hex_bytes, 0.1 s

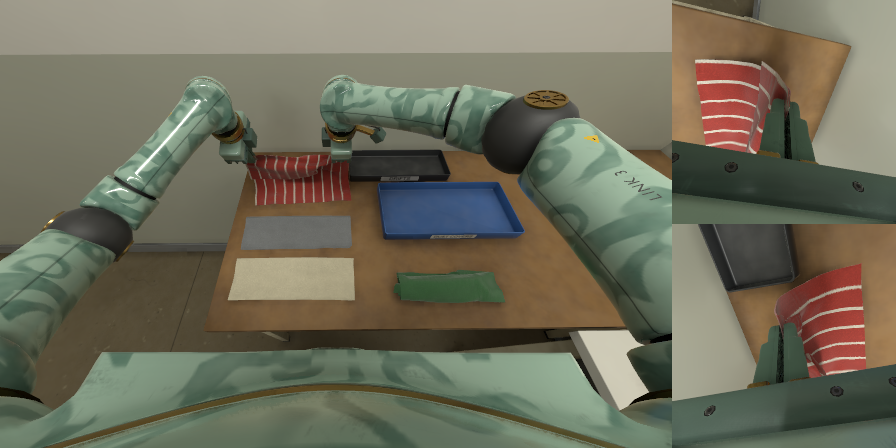R 13 429 489, 1 93 37, 1 37 -93, 3. L -236 428 485, 0 93 36, 0 -36 93, 3. Base. Head 0 58. Camera 546, 0 85 53, 100 0 0

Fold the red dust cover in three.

8037FC7FB800800800FFF8058007F87F07FF7FFFFF800800800800800
